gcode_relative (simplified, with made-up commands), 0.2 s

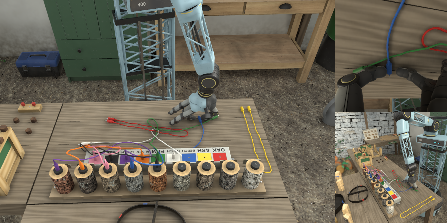R 537 98 804, -15 -4 -99, -19 -98 7, 21, tips 0 -23 157, 30 125 156, 0 22 160, -30 124 157. Camera 1418 -291 1751, -70 19 -69, 28 96 -1

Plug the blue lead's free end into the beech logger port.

G91 G1 X0.1 Y-0.5 Z-0.2 A0.0 B0.0 C0.0 S23.6
M100 (thumb) 0.0 -1.1 0.2
